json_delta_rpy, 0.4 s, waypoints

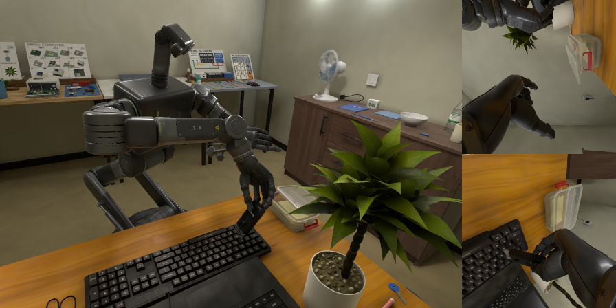R 637 -177 110, 48 -62 -63, 32 79 -53, 12, tips 16 32 124, 23 59 125, 4 60 125, -13 60 120, -27 56 110. L 554 103 165, 78 57 -24, -62 70 -35, 66, tips 15 8 124, 16 -102 125, 6 -43 74, -10 -40 66, -21 -39 60. Base. Camera 871 -685 535, -48 76 -43, 83 56 6

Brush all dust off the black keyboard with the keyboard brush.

{"right": {"position": {"x": -60.3, "y": -92.6, "z": -2.8}, "rotation": {"roll": 0.9, "pitch": -0.1, "yaw": -0.4}, "grip": 0.00, "thumb": {"thumb_x": 1.9, "thumb_y": 27.0, "thumb_z": -11.0}, "index": {"index_x": -2.9, "index_y": -16.6, "index_z": -6.6}, "middle": {"middle_x": 0.7, "middle_y": -5.4, "middle_z": -2.1}, "ring": {"ring_x": -0.1, "ring_y": -3.5, "ring_z": -1.2}}, "left": {"position": {"x": 0.1, "y": -0.9, "z": 0.4}, "rotation": {"roll": 0.0, "pitch": -0.1, "yaw": 0.1}, "thumb": {"thumb_x": -0.1, "thumb_y": -0.5, "thumb_z": 0.6}, "index": {"index_x": 0.0, "index_y": -0.1, "index_z": 0.0}, "middle": {"middle_x": 0.0, "middle_y": 0.3, "middle_z": 0.4}, "little": {"little_x": 0.6, "little_y": 0.6, "little_z": -1.4}}, "base": {"forward": 0.2, "left": 0.5, "turn_left": 0.0}}
